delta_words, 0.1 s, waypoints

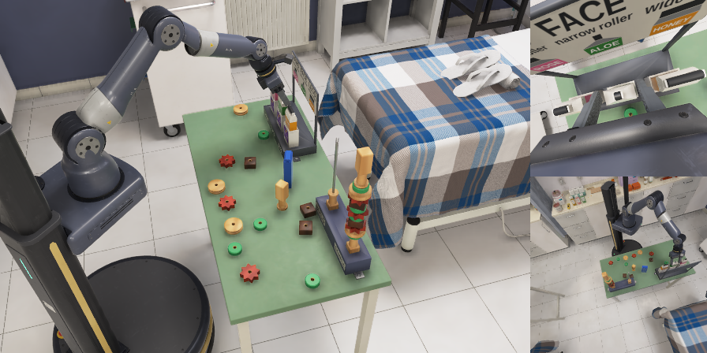R 24 1012 1443, 42 90 11, 25 0 -97, 60. Base. Camera 1934, -3 69 72, 100 4 0

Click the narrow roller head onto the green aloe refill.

R up 24 near 1 tipaway 0 B501500500
